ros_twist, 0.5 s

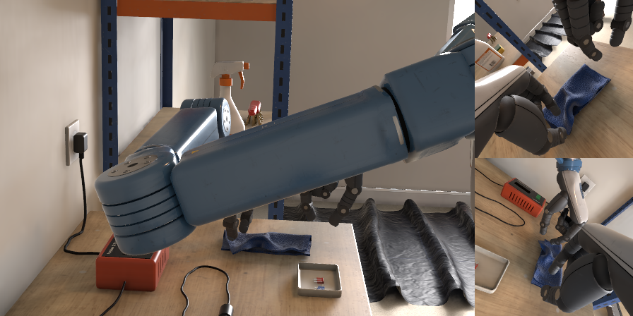R 557 24 91, 12 8 -99, 80 59 14, 12, tips 22 43 177, 23 90 178, 7 62 105, -14 57 93, -30 56 85. L 674 152 56, 0 0 -100, -47 88 0, 11, tips 21 -43 176, 27 -89 178, 4 -62 106, -14 -57 94, -31 -55 85. Camera -475 1171 589, 73 -64 -24, -66 -75 3

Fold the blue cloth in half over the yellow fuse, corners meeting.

right_twist: {linear: {x: 0.000, y: 0.000, z: 0.000}, angular: {x: -0.01, y: -0.01, z: 0.09}}
right_gripper: {position: 0.012}
right_thumb: {thumb_x: 0.000, thumb_y: 0.000, thumb_z: 0.000}
right_index: {index_x: 0.002, index_y: 0.000, index_z: 0.000}
right_middle: {middle_x: -0.004, middle_y: -0.001, middle_z: 0.000}
right_ring: {ring_x: 0.000, ring_y: 0.000, ring_z: 0.000}
right_little: {little_x: 0.000, little_y: 0.000, little_z: 0.000}
left_twist: {linear: {x: -0.005, y: -0.003, z: -0.008}, angular: {x: 0.00, y: 0.00, z: 0.00}}
left_gripper: {position: 0.012}
left_thumb: {thumb_x: 0.000, thumb_y: 0.000, thumb_z: 0.000}
left_index: {index_x: 0.008, index_y: 0.001, index_z: -0.001}
left_middle: {middle_x: -0.006, middle_y: 0.001, middle_z: 0.000}
left_ring: {ring_x: 0.000, ring_y: 0.000, ring_z: 0.000}
left_little: {little_x: 0.000, little_y: 0.000, little_z: 0.000}
